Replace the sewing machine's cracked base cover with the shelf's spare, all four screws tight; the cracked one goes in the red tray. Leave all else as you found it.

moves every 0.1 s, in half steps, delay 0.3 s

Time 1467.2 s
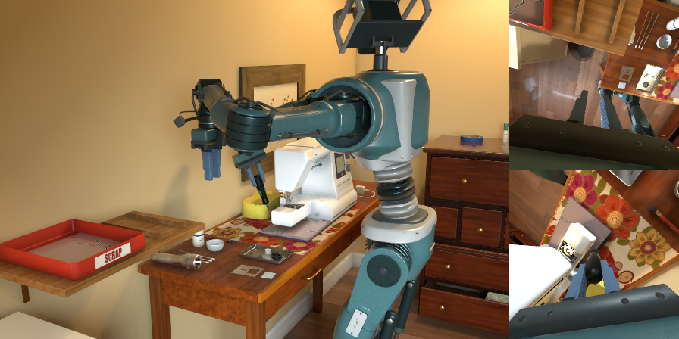C512 R499609705532595503406532484025e553539716 L470573573500600501547500588024e494531503

R500506502536606503500
R502506502536606503500
R502504502534598503500
R502500502520562502500
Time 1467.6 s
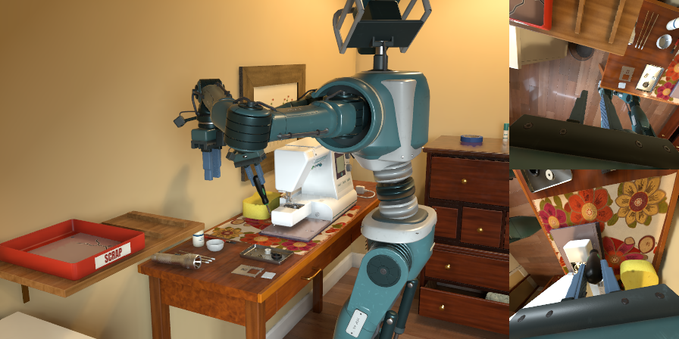C512 R499609705532595502425524562025e553538716 L470573573500600501547500588024e494531503

R502498502504516500500
R502496500486460499500
R502498500474418496500
R500498500468400497500
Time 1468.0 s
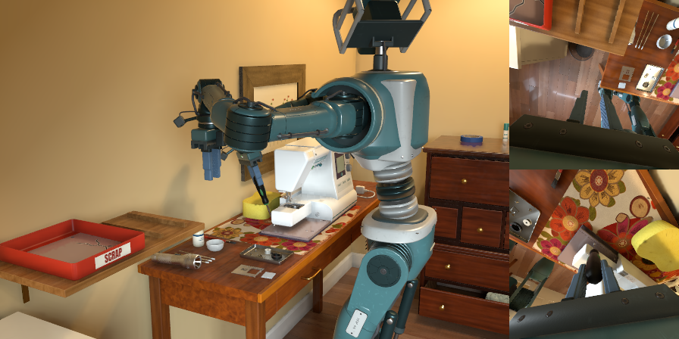C512 R499609706531595502460511591025e554538716 L470573573500600501547500588024e494531503

R500500498466396497500
R502500500464396497500
R502498500464396497500
R500498500464396497500
